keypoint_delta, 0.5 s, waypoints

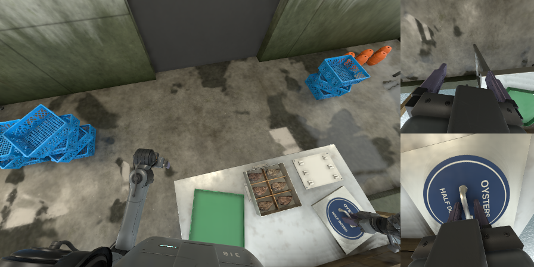R 802 839 -160, 0 100 0, 90 0 43, 31. L -230 760 112, 0 100 0, 100 0 -10, 94. Base. Camera 870, 0 93 37, 100 0 0

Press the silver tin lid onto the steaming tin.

R500499499525501513474501489 L500500500 B500500500
